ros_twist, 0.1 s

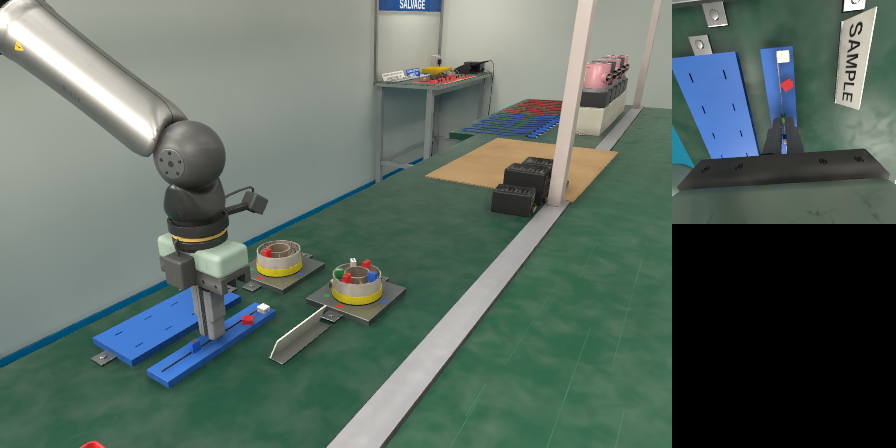R 326 -437 30, 0 0 -100, -1 -100 0, 6. Base. Camera -23 -879 386, 76 53 -37, 57 -82 -1

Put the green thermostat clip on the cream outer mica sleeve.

twist: {linear: {x: 0.001, y: -0.002, z: 0.079}, angular: {x: 0.00, y: 0.00, z: -0.09}}
gripper: {position: 0.000}
cmd_vel: {linear: {x: 0.000, y: 0.000}, angular: {z: 0.00}}
